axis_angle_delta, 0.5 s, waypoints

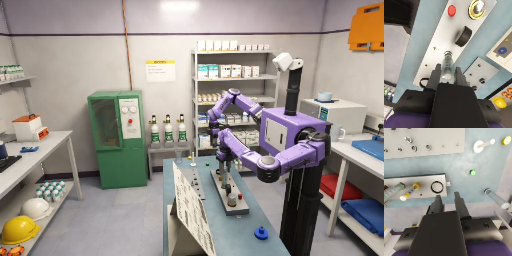R 399 -261 213, 1 0 -100, 0 -100 0, 32. L 407 -32 147, 0 0 -100, 97 22 0, 34. Base. Camera 850 1047 792, -22 -92 -32, -97 23 -1

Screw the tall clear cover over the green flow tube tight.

right position: -0.8 -1.5 6.0; rotation: 0.00 0.00 1.00 9.1
left position: 0.1 0.0 0.3; gripper: 4.8
base: 0.0 0.0 0.0
